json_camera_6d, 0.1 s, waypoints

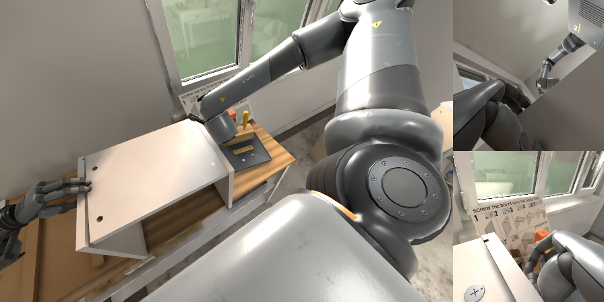R -64 -75 646, -42 37 83, 41 -74 54, 0, tips 15 42 107, 24 52 108, 6 44 69, -13 41 62. L -400 122 451, 74 -9 67, -42 72 56, 50, tips 17 -13 124, 27 -80 125, 6 -80 124, -13 -40 67. Base. Head -33 54. Camera 1520, 0 -60 -80
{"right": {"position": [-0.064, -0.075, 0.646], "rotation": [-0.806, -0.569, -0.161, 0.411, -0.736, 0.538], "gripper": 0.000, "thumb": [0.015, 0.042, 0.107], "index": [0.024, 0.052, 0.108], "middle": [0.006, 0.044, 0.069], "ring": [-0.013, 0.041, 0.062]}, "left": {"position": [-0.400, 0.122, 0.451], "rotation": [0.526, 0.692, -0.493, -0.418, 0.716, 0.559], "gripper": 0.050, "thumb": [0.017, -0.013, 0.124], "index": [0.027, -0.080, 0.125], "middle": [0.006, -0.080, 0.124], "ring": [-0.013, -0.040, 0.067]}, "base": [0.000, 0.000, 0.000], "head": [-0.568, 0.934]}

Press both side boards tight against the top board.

{"right": {"position": [-0.065, -0.074, 0.648], "rotation": [-0.809, -0.568, -0.151, 0.416, -0.735, 0.536], "gripper": 0.000, "thumb": [0.017, 0.042, 0.107], "index": [0.024, 0.051, 0.107], "middle": [0.006, 0.044, 0.070], "ring": [-0.013, 0.041, 0.062]}, "left": {"position": [-0.403, 0.131, 0.471], "rotation": [0.533, 0.680, -0.503, -0.429, 0.730, 0.532], "gripper": 0.035, "thumb": [0.017, -0.023, 0.123], "index": [0.024, -0.050, 0.118], "middle": [0.006, -0.051, 0.115], "ring": [-0.013, -0.040, 0.067]}, "base": [0.000, 0.000, 0.000], "head": [-0.560, 0.932]}
